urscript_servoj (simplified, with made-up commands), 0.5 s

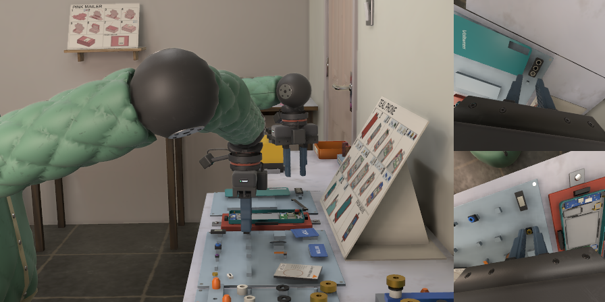R joints 111 3 -102 103 -72 75 -93, 581 254 852, 0 0 -100, -14 99 0, 16. L joints 128 83 -119 108 98 -94 -43, 639 605 889, 2 -4 -100, 92 38 0, 28. Torso joints 448. Camera 857 -1072 1269, -23 96 -19, 97 23 -3
right: servoj([1.9340, 0.0593, -1.7870, 1.7979, -1.2563, 1.3094, -1.6235])
right: rq_move(218)
left: servoj([2.2287, 1.4469, -2.0791, 1.8792, 1.7114, -1.6485, -0.7565])
left: rq_move(189)
set_torso([0.448])

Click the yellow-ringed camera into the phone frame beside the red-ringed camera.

right: servoj([1.9336, 0.0599, -1.7871, 1.7978, -1.2555, 1.3105, -1.6244])
right: rq_move(234)
